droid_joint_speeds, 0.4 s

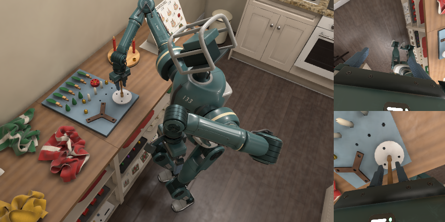R joints -5 122 -13 135 -77 57 108, 289 -356 125, -1 0 -100, -94 -34 1, 33. L joints -5 133 38 98 -41 106 -147, 333 303 449, 0 0 -100, 0 -100 0, 110. Torso joints 426. Base. Camera 581 668 1232, -32 -54 -78, -90 43 8

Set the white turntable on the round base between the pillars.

[0.00, 0.00, 0.00, 0.00, 0.00, 0.00, 0.00, 1.00, 0.00, 0.00, 0.00, 0.00, 0.00, 0.00, 0.00, 0.00, 0.000, 0.000, 0.000, 0.000]
